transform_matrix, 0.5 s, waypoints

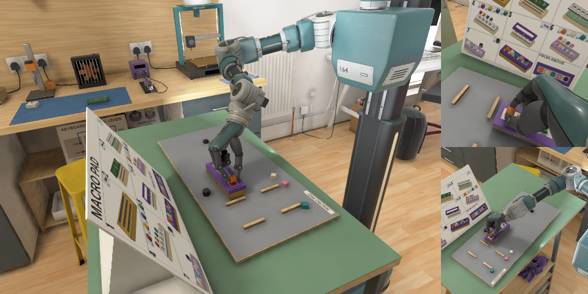R 569 76 66, 1 43 -90, 100 0 1, 4, tips 16 33 124, 16 60 125, 7 44 67, -10 41 59, -21 40 54. Base. Camera 846 636 501, -36 -80 -49, -90 44 -6
matrix: 0.001 1.000 0.008 0.569 0.904 -0.005 0.428 0.076 0.428 0.006 -0.904 0.066; gripper: 0.004; thumb: 0.016 0.033 0.124; index: 0.016 0.060 0.125; middle: 0.007 0.044 0.067; ring: -0.010 0.041 0.059; little: -0.021 0.040 0.054
base: 0.000 0.000 0.000

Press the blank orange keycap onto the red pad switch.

matrix: 0.001 1.000 0.007 0.568 0.904 -0.004 0.427 0.076 0.427 0.006 -0.904 0.052; gripper: 0.000; thumb: 0.017 0.039 0.123; index: 0.017 0.054 0.124; ring: -0.010 0.042 0.059
